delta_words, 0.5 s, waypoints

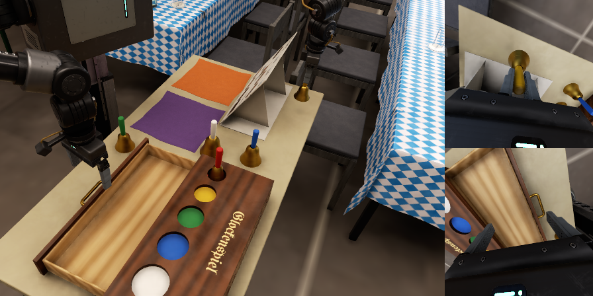R -278 695 601, 0 100 0, -81 0 59, 110. L 388 731 1169, 0 100 0, -28 0 -96, 20. Base. Camera 922, 6 69 72, 100 -8 0

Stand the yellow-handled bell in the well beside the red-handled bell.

R right 0 L left 86 up 95 near 147 tipaway 0 close 19 B500500500
